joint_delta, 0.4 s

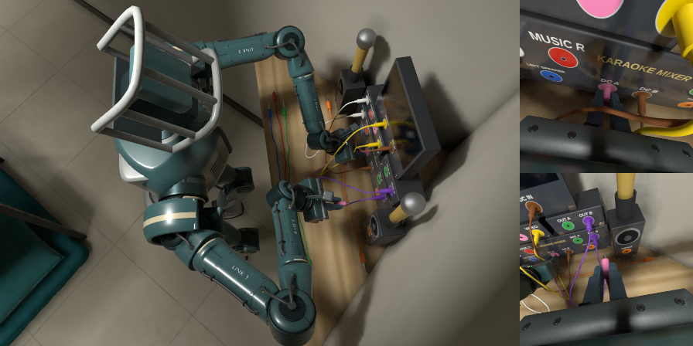R joints 114 44 -125 140 37 -75 -72, 437 -160 1006, 75 0 -66, 1 -100 2, 10. L joints 88 13 -126 89 29 -59 -67, 583 54 843, 75 1 -66, 1 -100 0, 11. Torso joints 406. Base. Camera 247 -410 1981, -1 35 -94, 99 -10 -5

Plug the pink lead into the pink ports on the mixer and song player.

R501500500500500500500490 L499501502499500501498489 B500500500
